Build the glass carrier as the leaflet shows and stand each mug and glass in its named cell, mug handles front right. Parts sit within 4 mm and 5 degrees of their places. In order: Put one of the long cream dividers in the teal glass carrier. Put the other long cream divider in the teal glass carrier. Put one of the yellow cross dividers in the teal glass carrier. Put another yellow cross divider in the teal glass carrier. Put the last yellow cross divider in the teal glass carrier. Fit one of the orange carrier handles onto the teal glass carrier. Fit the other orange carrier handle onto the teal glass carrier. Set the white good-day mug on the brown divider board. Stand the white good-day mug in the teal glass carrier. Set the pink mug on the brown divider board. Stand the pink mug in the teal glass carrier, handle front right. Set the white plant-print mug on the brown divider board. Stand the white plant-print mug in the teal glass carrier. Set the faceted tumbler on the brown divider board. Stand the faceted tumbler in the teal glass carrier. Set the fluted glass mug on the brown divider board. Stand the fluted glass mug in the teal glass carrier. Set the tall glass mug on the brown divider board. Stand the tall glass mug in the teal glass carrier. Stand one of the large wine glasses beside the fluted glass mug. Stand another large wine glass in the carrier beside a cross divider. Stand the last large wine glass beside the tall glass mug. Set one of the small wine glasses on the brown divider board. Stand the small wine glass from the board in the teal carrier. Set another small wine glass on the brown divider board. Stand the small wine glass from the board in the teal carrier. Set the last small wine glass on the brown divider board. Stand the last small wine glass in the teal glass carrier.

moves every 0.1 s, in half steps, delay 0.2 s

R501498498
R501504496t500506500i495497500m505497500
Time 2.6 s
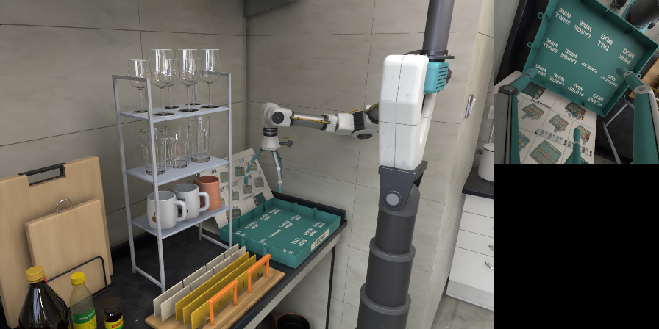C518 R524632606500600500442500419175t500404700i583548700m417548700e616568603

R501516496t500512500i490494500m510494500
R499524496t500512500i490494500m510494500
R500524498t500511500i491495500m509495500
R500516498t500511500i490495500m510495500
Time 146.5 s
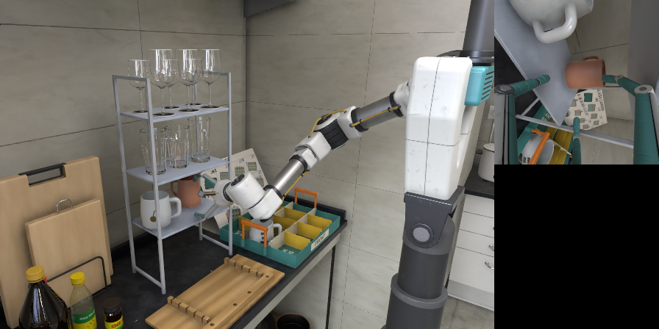C518 R467619537448535578542432559118t500433699i557532699m444532699e572565532

R499502486502500534500e529556473
R499502486502502534500e527554467
R499502486502502534500e530560460
R497500486503502530500e533562455
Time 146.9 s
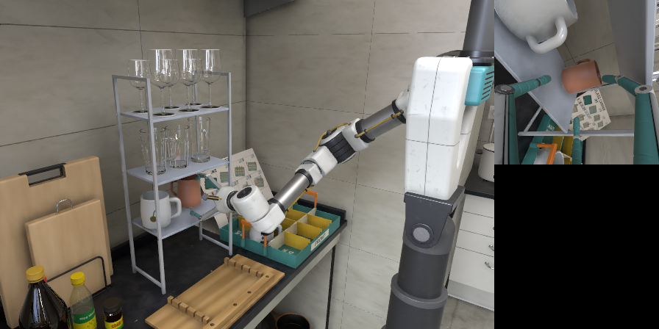C518 R466619535443524579556442559118t500434699i557532699m444532699e577575528

R498500490503500522500e533558457
R501500494503500514500e524538470
hold
hold
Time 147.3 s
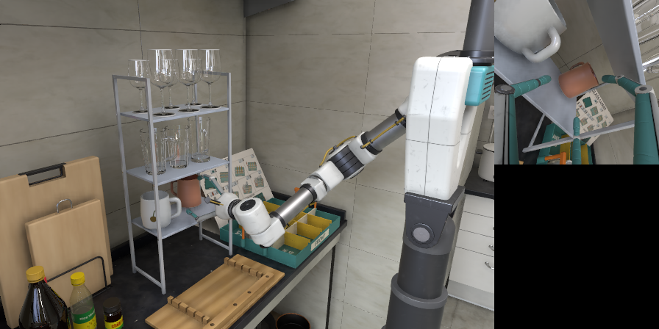C518 R465619534441515579565450558118t500434699i557532699m444532699e583584520

hold
hold
R490498511
R479496525e496498499
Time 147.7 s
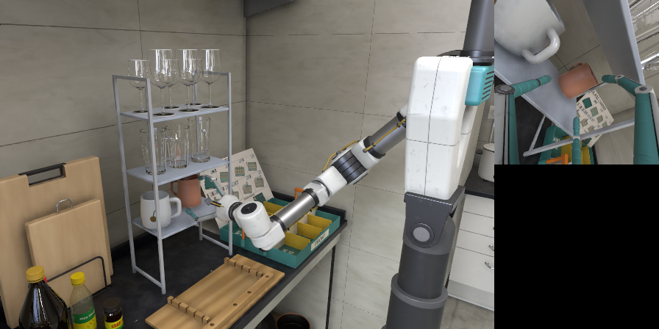C518 R465619534441513579565451557118t500434699i557532699m444532699e583585520

R472496537e493498497
R468498540e493498496
R468498538e490496494
R468496538e490496492
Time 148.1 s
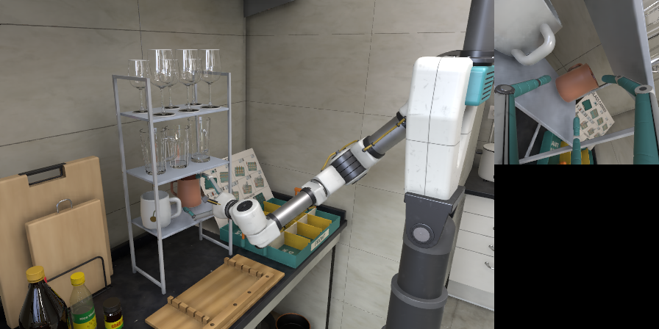C518 R461619541441513579566450557118t500434699i557532699m444532699e582585519

R469496536e490496492
R472498537e489498490
R472498537e489498488
R470498538e488498484
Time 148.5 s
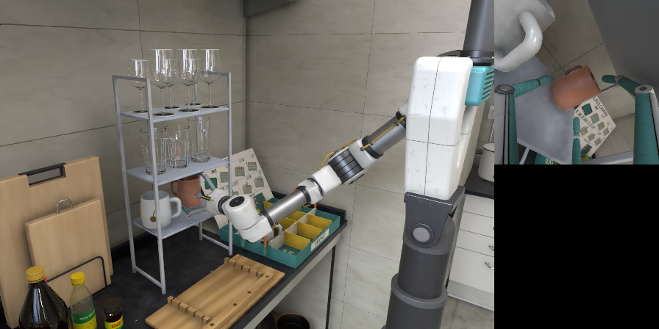C518 R456619547441513579566451557118t500434699i557532699m444532699e580584518

R469496536e485498481
R471498536e485500479
R475498533e487500478
R478498528e487500478
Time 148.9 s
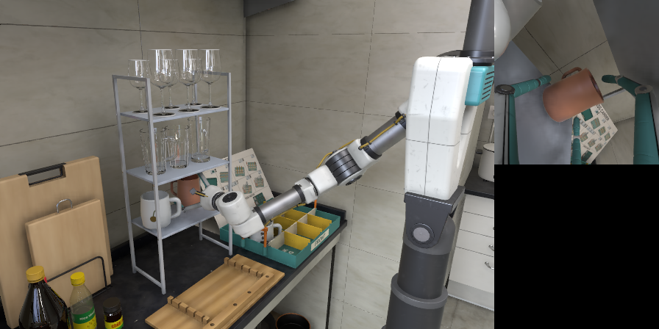C518 R449619555441513579566451557118t500434699i557532699m444532699e577584514

Re490500486
R493498506
hold
Rt500504500i497499500m503498500
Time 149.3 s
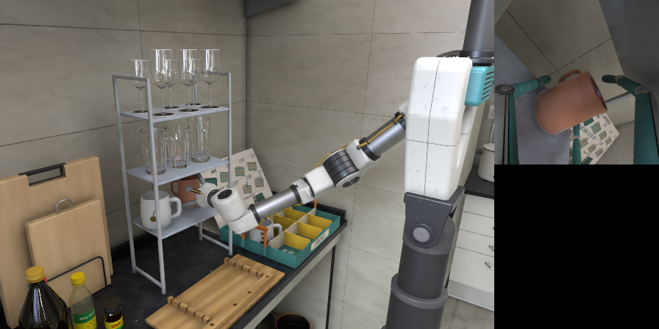C518 R447619558441513579565451557118t500434699i557532699m444532699e576584511

Rt500510500i492496500m508496500
Rt500513500i489494500m511494500
Rt500511500i490494500m510495500
Rt500505500m506496500
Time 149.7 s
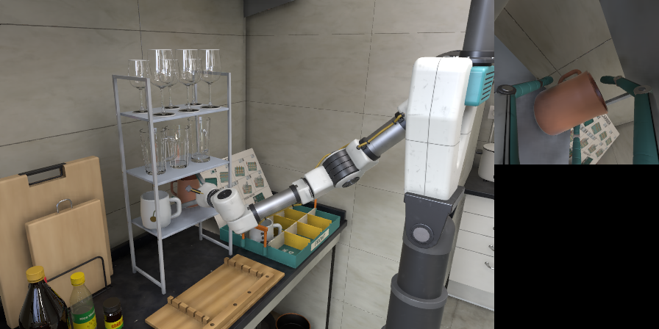C518 R447619558441513579565451557100t500444699i550529699m451528699e576584511

R501496496t500508500i489494500m512493500
Rt500513499i484491498m518489498
Rt500513499
Rt500514499m515488498
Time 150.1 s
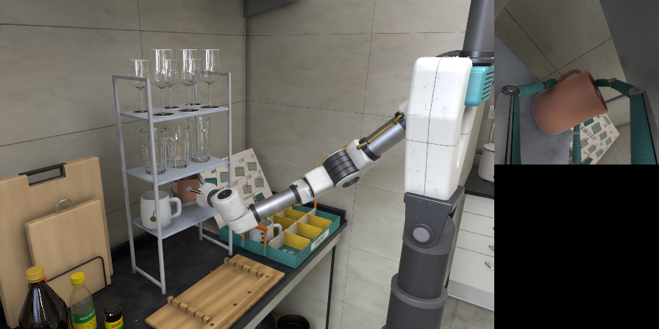C518 R447619558440513579565451557079t500450699i533519698m458527699e576584512

Rt500510500i501501501m509489499
Rt500508500i506503502m506489500
Rt500506500i507504502m505490500
Rt500505500i506504501m504492500
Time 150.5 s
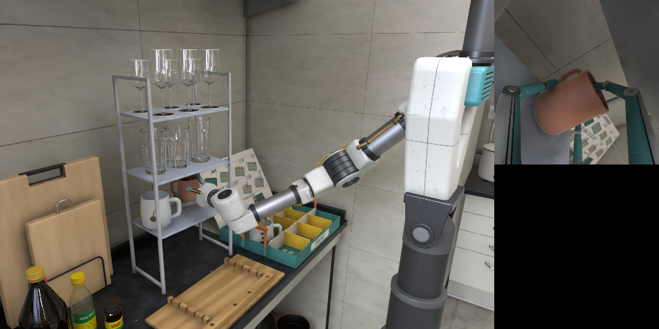C518 R447619558441513579565451557078t500451699i532518699m457528700e576584512

Rt500504500i505503500m505494499
Ri504502500
Rt500504500m505495500
Ri502501500m505496500
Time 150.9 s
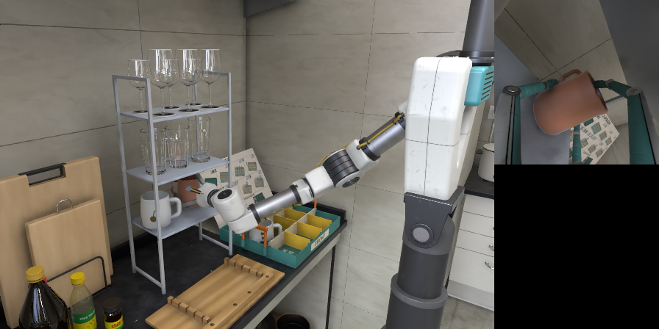C518 R447619558440513579565451557085t500450700i539523699m455526700e576584512

Rt500503500m504496500
Ri502501500
hold
Rt500505500i498499500m507495500
Rt500508499i495497499m510493499
Rt500509499i493496499m512492499
R504494491t500513499i491495499m516489498
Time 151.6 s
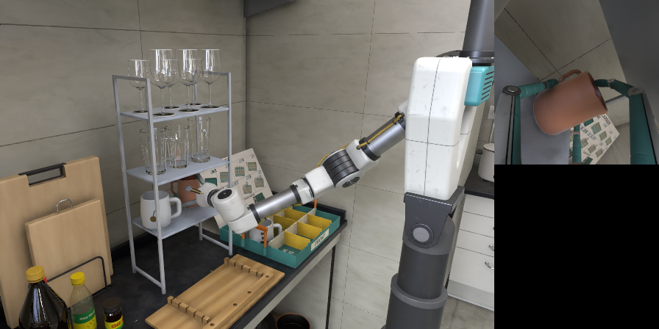C518 R447619558440513579565451557085t500450700i539522699m455527700e576584512

R512494483i492495499m516488498
R520496473t500509499i498499500m512489499
R523496468t500506499i504502500m508489499
R523496466t500505499i507504501m506491499
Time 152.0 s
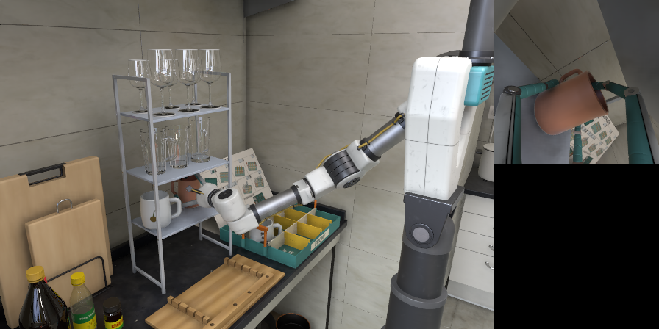C518 R449619556441513579565451557077t500452699i530517698m457528700e578585512

R525496465t500504500i507504501m505492500
R525496467i505503501m504494500
R525496467t500504500i503502500
R525498465t500507500i499499500m509493499
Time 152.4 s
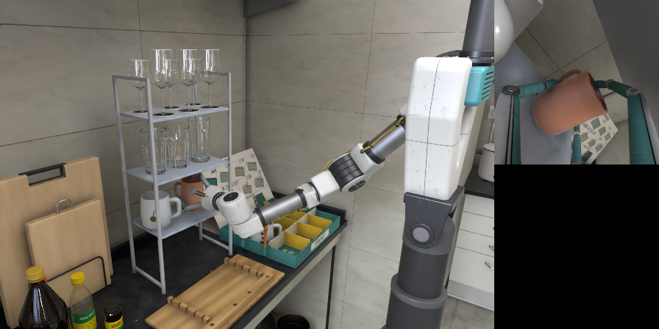C518 R453619550440513579565451557085t500450699i539522699m455526700e581588512

R523498466t500512499i492496499m515490498
R523496466t500517498i486492498m521486497
R520496471t500515498i490494498m518487497
R515496478t500510499i499500500m512487498
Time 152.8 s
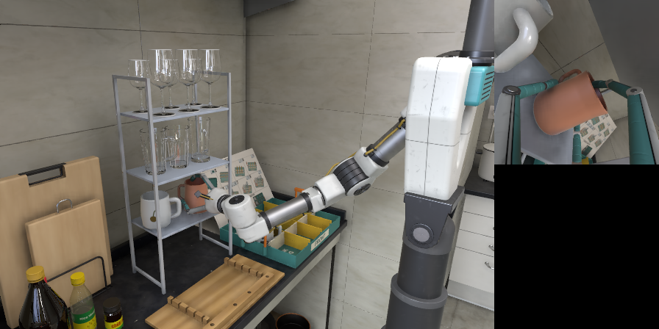C518 R457619545440513579565451558077t500451699i531518698m457528699e585591511

Rt500507500i507504501m507487499
R504498493t500504500i503502501m504494500
Rt500501500i497498499m501501500
Rt500500499i496497499m501502500
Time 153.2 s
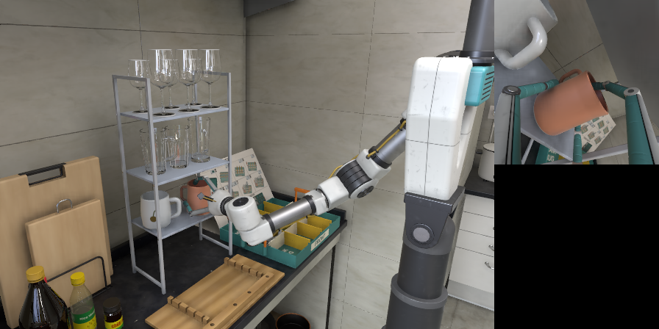C518 R459619542440513579565451557079t500451699i531518698m456527700e586592510

Rt500499500i499499500m501502500
Rt500498500i502501500m499501500
Rt500498500m498501500
Rt500493500i512507501m493502500
Rt500488500i521512501m488504500
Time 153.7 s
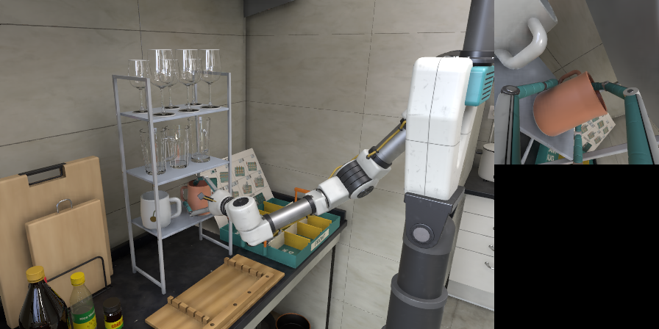C518 R459619542440513579565451557080t500449699i530517698m456530700e586592510

Rt500492500i519511501m491502500
Rt500498501m497500500
Ri504503501m502498500
Rt500501500m503498500
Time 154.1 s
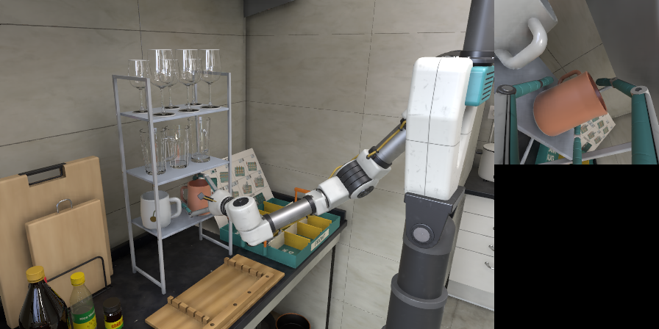C518 R459619542440513579565451557109t500438699i550529699m445533700e586592510

Rm502498500
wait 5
R500500498
hold
hold
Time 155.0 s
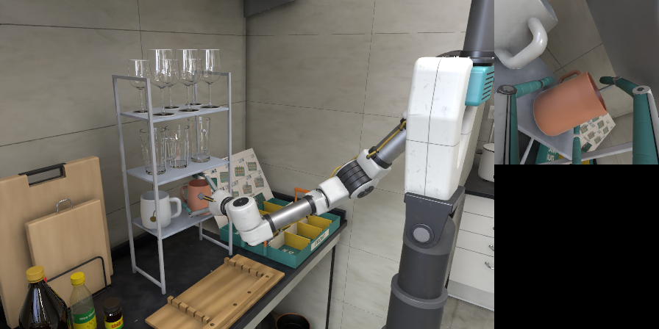C518 R459619542441513579565451557108t500440699i552531700m448530700e586592510

hold
R512496483
R523496468
R536498451e522514497
R541496445501498498500t500503500i498499500m502499500
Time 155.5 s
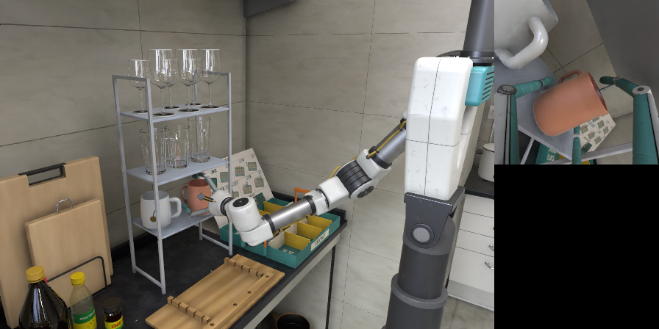C518 R460619540440513579565451557108t500440699i552531700m448530700e588593510

R548494443504492491500t500505500i497498500m504497500
R551490447508486482500i497498500
R553484455510480473500
R549482462511478469500t500507500i492495500m508495500e553502543
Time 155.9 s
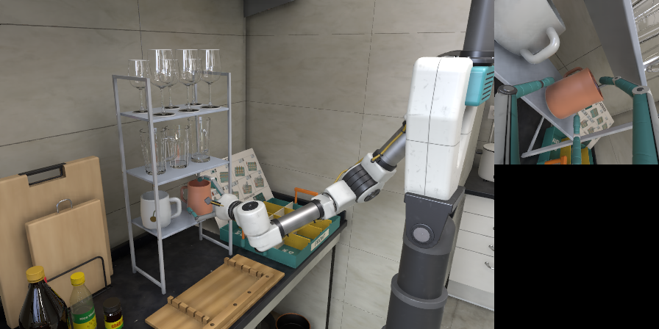C518 R467619532439515578562448559102t500444699i550529700m450529700e594596511

R543480471511476467500t500502500i499499500m502499500
R536482477513476466500t500499500m499501500
R529480483513476466500
R523480486512474464500
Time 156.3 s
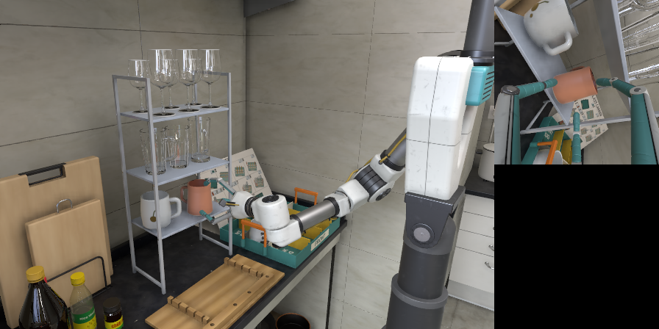C518 R475616526432522570542434562092t500448699i546526700m455526700e604596519

R516480490510474465500
R513480495510474465500e512474551
R511480495511476467500e506470550
R511480495511476467500
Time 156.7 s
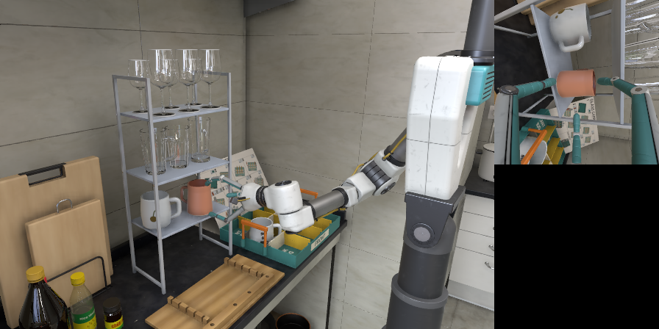C518 R479614523427533560517423562097t500445699i548528700m452527700e608593527

R511480495510476465500
R511480495512476464500
R509478496512476464500
R509480496510474465500
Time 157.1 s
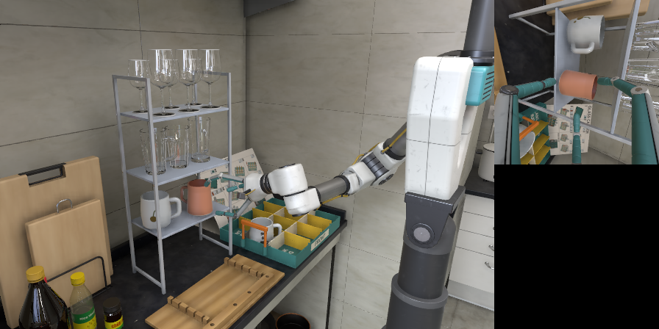C518 R481612523427544552491418557097t500445699i548528700m452528700e608588535

R509480496510474465500e486454544
R509478494510474465500
R509478496510476465500
R509480494511476467500
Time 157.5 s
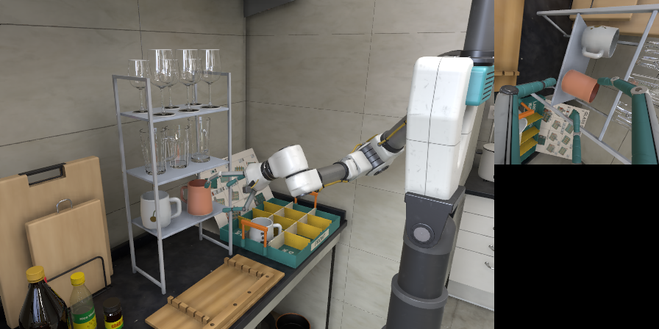C518 R483609522431558543462420546097t500445699i548528700m452528700e605581542

R507484494508482473500
R505488495506486480500
hold
hold
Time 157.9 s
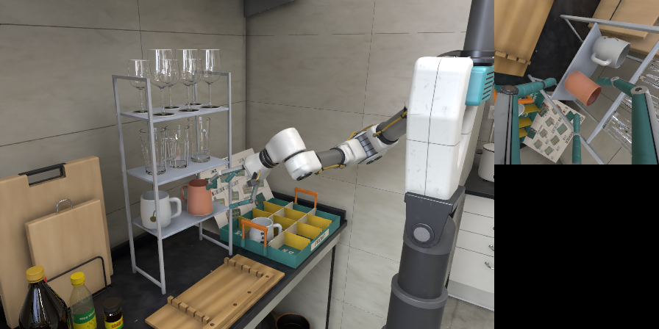C518 R484607521436567539444426536097t500445699i548528700m452528700e602575546

hold
hold
R489506507
R476516520
R464526531
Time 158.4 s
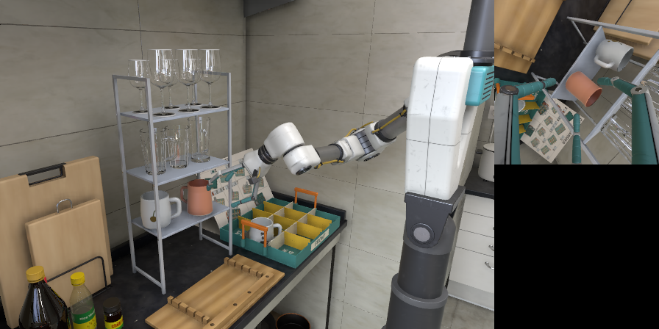C518 R484607521437568538442427535097t500445699i548528700m452528700e601574546

R459530536500500498500e493490504
R458532539e491490504
R458532539e490492502
R461528534e489496498
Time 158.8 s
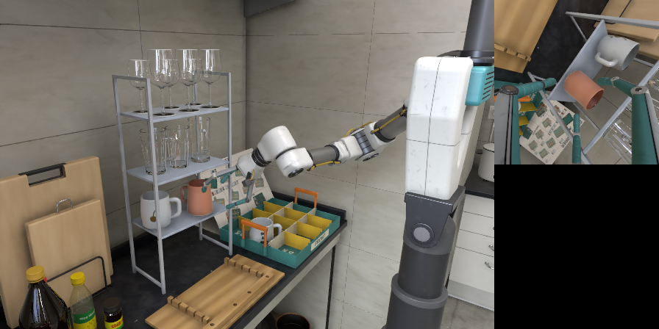C518 R478612527438569538442427536097t500445699i548528700m452528700e599573546

R465522527e489496496
R468518522
R468516520
R471514517
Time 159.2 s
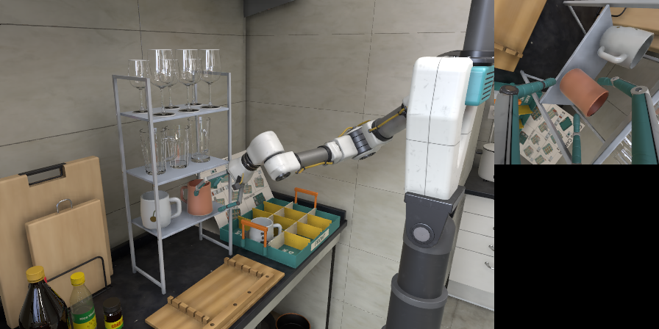C518 R471617533438569538441427536097t500445699i548528700m452528700e597572545

R475512514
R485506508
hold
R500498498
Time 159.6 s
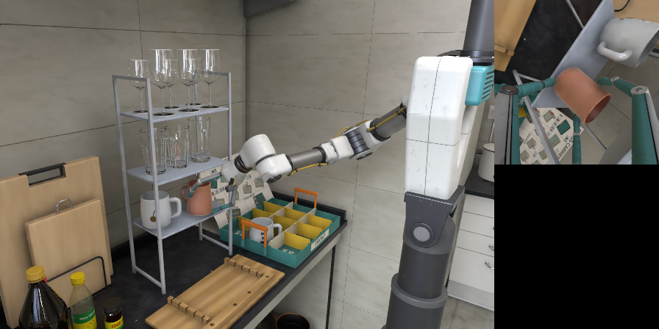C518 R466620537438569538441427536097t500445699i548528700m452528700e595572544

Rt500503500i498499500m502499500
Rt500505500i496498500m504498500
Rt500505500
Rt500505500i496498500m499500500
Rt500505500i500500499m499500500
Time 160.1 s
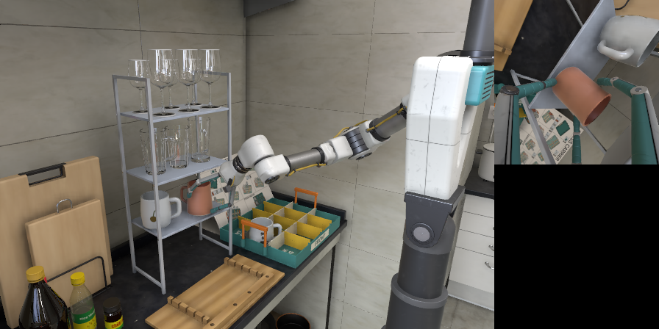C518 R466620537438569538441427536092t500449699i546527700m453527700e595572544

Rt500505500
Ri494496500m507497500
Rt500506499i490494499m510494499
Rt500507499i489494499m511494499
Rt500509499i488494499m512494499
Rt500509499i486493499m513494499
Rt500510499i484492499m515493499
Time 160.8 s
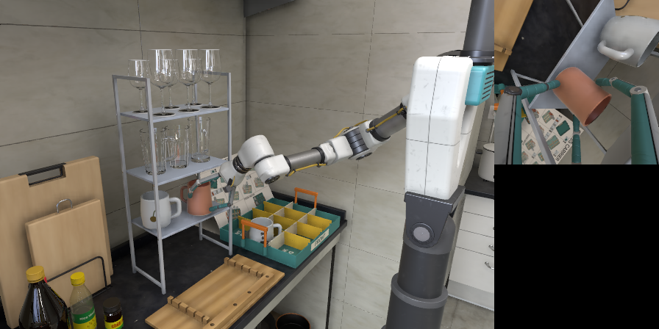C518 R466620537438569538441428536085t500456699i544525699m455525699e595572544

Rt500511499i483491498m516492498
Rt500511499i481491498m518491498
R501496496t500512499i480490498m520491498
R508492490t500513498i478489497m521490497
R516486482t500514498i476488497m523489497
R529486473t500514498i474488496m525489497
R535486465i472488495m528488496e518504508
R544490459i469490494m531488495e522506507
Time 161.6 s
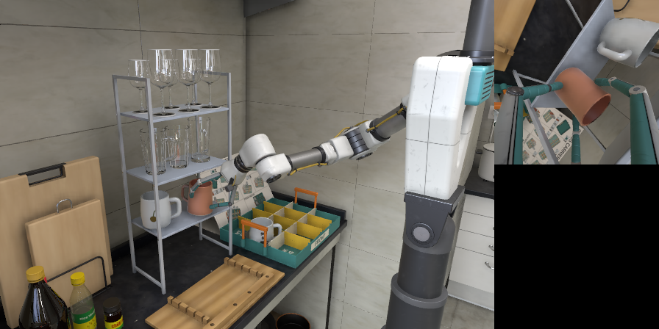C518 R469618534438569538441427536077t500465698i544522700m455523699e596573544

R549488454t500508499i467490494m533489495e524508507
R559486445t500510498i466491494m535490494e529514501
R569482436t500512498i464491493m537490493e531518499
R578482430t500513497i462490492m538490492e532520497
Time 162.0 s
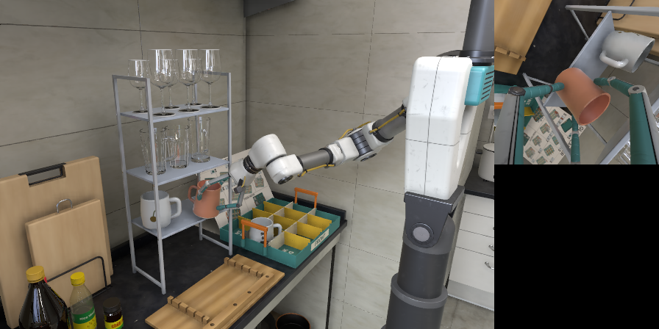C518 R477617527438569538441427536077t500464698i544521699m455522699e600574545

R578486428i460490492m540489492e530522495
R573496427500500498500t500513497i458489490m542488491e526524490
R565514429499498496500t500513498i456488490m544487490e522526487
R543548438496494491500i457489490m544488490e514524482
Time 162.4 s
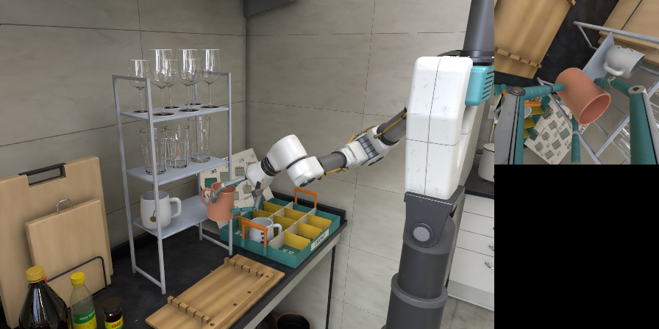C518 R490616515438569538441428536076t500466697i543522699m455523699e605578544

R517582449495492487500t500512498i458490491m543489491e508524480
R497606460492490483500e499520478
R489614462492490483500t500511498i458491491m543490491e494520477
R489616463492490483500t500510499e492518475
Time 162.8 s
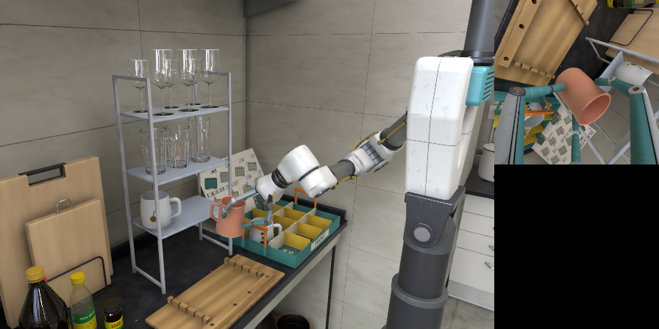C518 R495631505442575532433434535075t500467697i543522699m455523699e606583540

R492616465492490483500i457491490m543491491e492520473
R494608473493492489500t500509498e496518476
R496596482496494493500t500508498i457492490
R500572492m543492491
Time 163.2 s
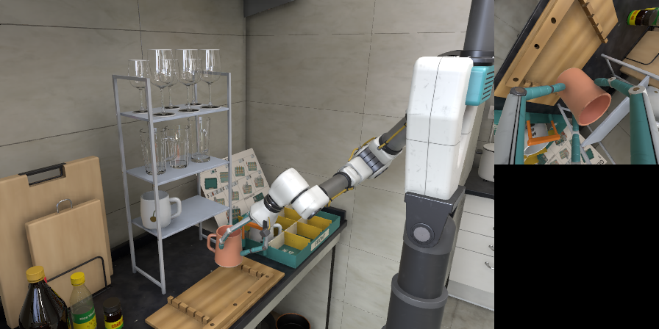C518 R494650500448581526426442535075t500467698i543523699m455523699e604586535

R501548496t500507499m544492491
R501524496t500506499i456492490
Rm544492491
Rt500505499i456493490m544493491
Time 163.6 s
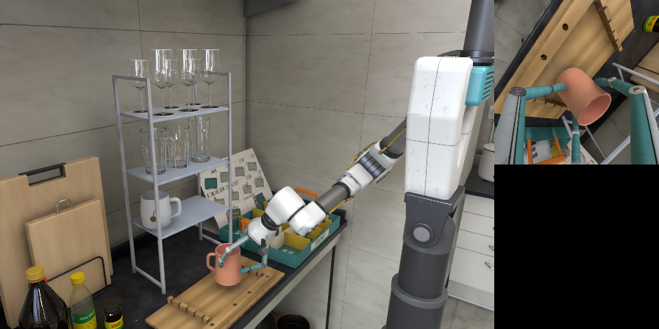C518 R494661499449582525425443534075t500467698i543523699m455524699e604589532

R501496498
hold
R501498498
R500506498499502502500
R498518500
R496522501499502502500
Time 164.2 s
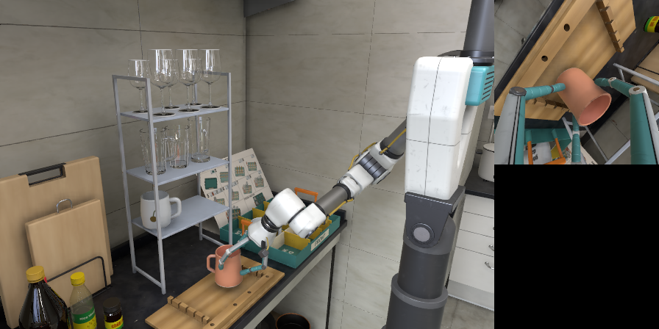C518 R494661499449582525425443534076t500467698i543523699m455524699e605589532

R498518499
R499510496
R501504498500500502500t500505500
R501498498
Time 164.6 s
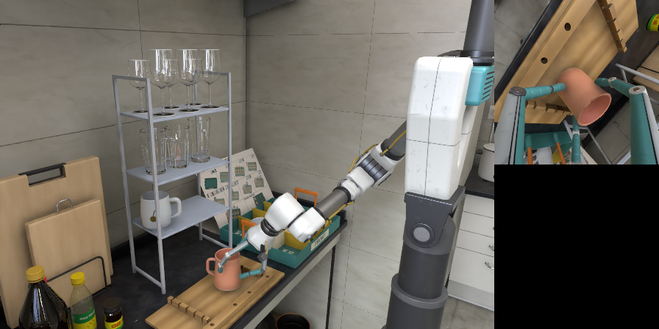C518 R493665499448582524426443535076t500467698i543523699m455524699e605590530

hold
hold
hold
hold
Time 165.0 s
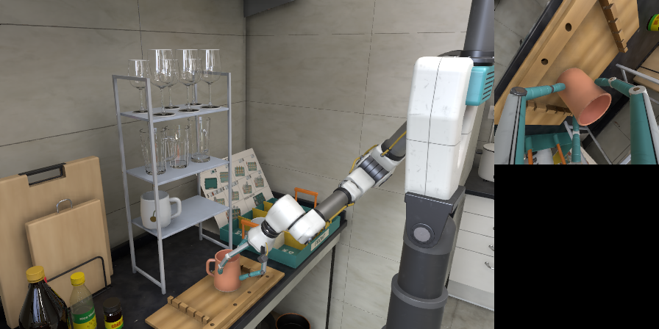C518 R493666499448582524426442535079t500465698i545523700m454524700e606591530

R500498498t500502499i479494497m521494497
Rt500499500i500500501m500500501
Ri501501500m499501500
Rt500499500i501502500m499501500
Rt500498500m499501499
Rt500497500i501502500m498502500
Rt500486501i506505500m494505500
Rt500479501i510508500m490507500
Ri507506500m494505500
Ri502502500m498502500
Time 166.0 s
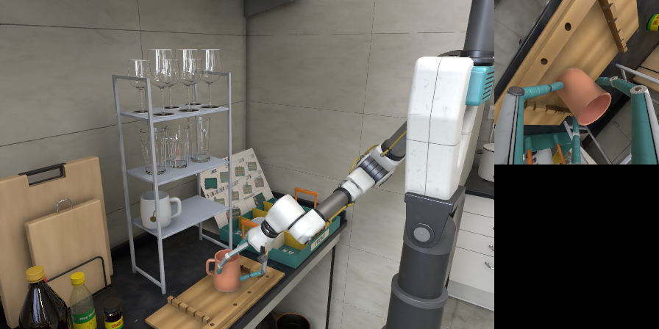C518 R493666499447582524427442535094t500455699i550527700m449528700e606591530

Ri498499500m502499500
Ri497498500m503498500
Ri496498500m504498500
Rm504498500
R501488498
R503470495e497490513
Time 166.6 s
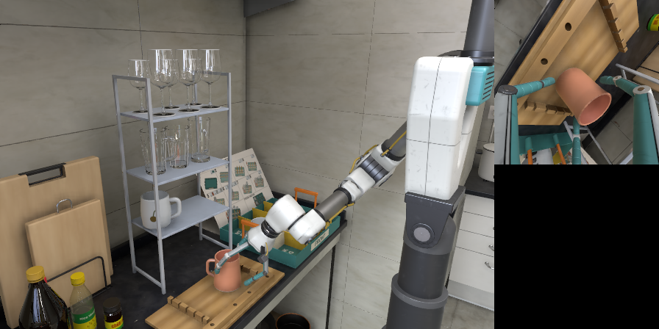C518 R493666499447582524427442535105t500443699i551530700m448530700e606591530

R503446497501494498500e494478526
R500428502504482493500e492464543
R497422507506470490500e490452554
R496428511509462488500e487444559
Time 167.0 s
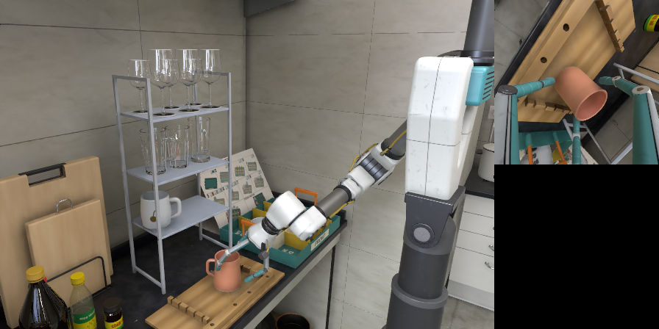C518 R493660499447582524425442534103t500443699i550529700m450529700e605588534

R496440509509458488500t500505500i496497500m504498500e487440557
R496454509509456488500e485440551
R495466505509456486500i496497500m504498500
R495478505509456486500t500505500i494497500m506497500
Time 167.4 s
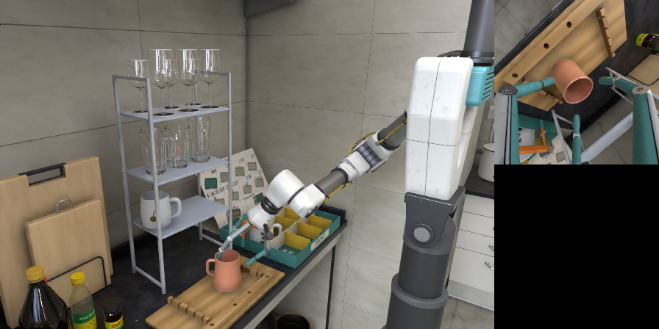C518 R493648501448584516416447512098t500445699i548528700m452528699e602578543

R494486501509456486500t500512500i486492499m514492499
R494494501509456488500t500499500i500501500m499500500
R494498501509456488500i504503500m495503500
R494500501509456486500
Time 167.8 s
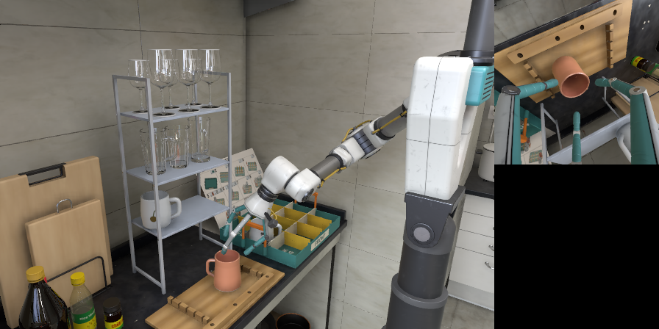C518 R492645501452588507412454486075t500455699i538522699m462522699e599569549

R494498501509456486500
R494498499509456486500i501500500e469450516
R494498499509458488500
R494498499509456488500
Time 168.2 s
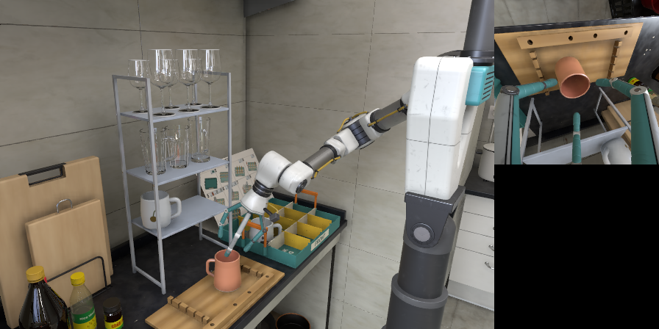C518 R491646501460591500417463457091t500448699i544526699m455526699e595562552

R493498497509456488500
R494498499509456486500
R492498500509456486500
R494498499509456486500
